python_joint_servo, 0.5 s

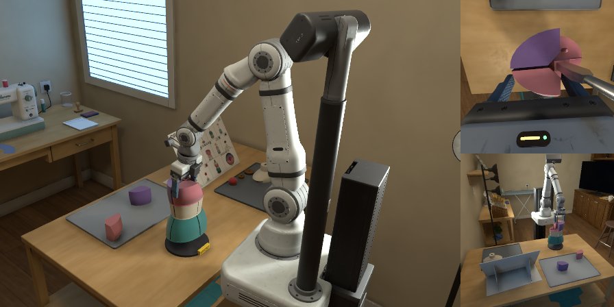R joints -1 7 135 -10 28 11, 442 -12 276, 18 -8 -98, -3 -100 8, 89. Torso joints 599. Base. Camera -305 964 977, 46 -78 -42, -86 -52 4
arm.servo_j([-0.019, 0.116, 2.358, -0.180, 0.497, 0.194])
arm.gripper.move(0.089)
torso.move(0.599)
base.move(0.000, 0.000, 0.000)

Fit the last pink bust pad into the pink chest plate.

arm.servo_j([-0.084, 0.018, 2.254, -0.140, 0.721, 0.259])
